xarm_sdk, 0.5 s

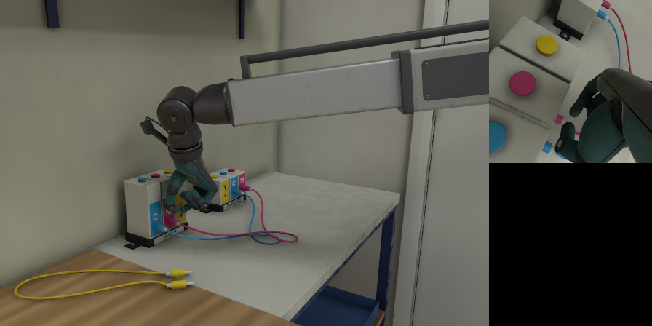R 637 472 59, 5 39 -92, 24 -90 -37, 0, tips 18 35 105, 19 59 104, 7 33 70, -8 29 65, -17 31 57. Base. Camera -106 859 378, 78 -58 -24, -60 -80 0
arm.set_servo_cartesian([636.8, 471.6, 59.0, -158.0, -8.2, 11.7])
arm.set_gripper_position(0)
arm.move_thumb(18.1, 35.0, 104.9)
arm.move_index(18.9, 59.0, 103.6)
arm.move_middle(6.6, 32.8, 70.2)
arm.move_ring(-7.8, 28.6, 64.8)
arm.move_little(-17.2, 31.3, 56.8)
base.move(0.0, 0.0, 0.0)

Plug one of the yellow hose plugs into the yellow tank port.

arm.set_servo_cartesian([593.9, 471.1, 84.2, -160.7, -7.4, 39.4])
arm.set_gripper_position(75)
arm.move_thumb(18.0, 28.0, 104.4)
arm.move_index(17.5, 67.6, 105.1)
arm.move_middle(6.7, 35.8, 84.0)
arm.move_ring(-8.9, 31.1, 76.2)
arm.move_little(-17.2, 31.4, 65.6)
base.move(-0.2, -0.1, 0.0)
